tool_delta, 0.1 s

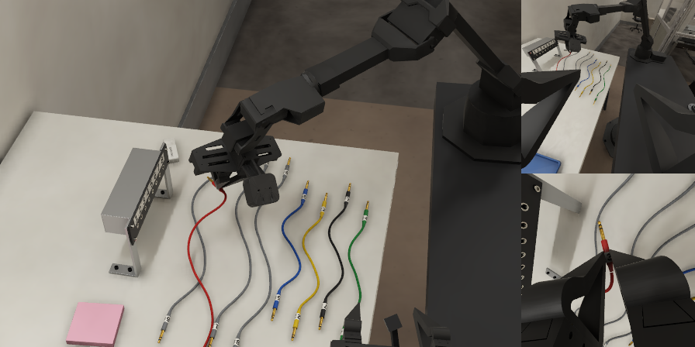R -118 1047 1058, -34 92 19, 87 23 45, 6. L 111 846 622, -1 31 95, 99 14 -4, 66. Camera 1130, -3 70 72, 100 5 0

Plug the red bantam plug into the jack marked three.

R484485483515488482494 L500500500500500500500
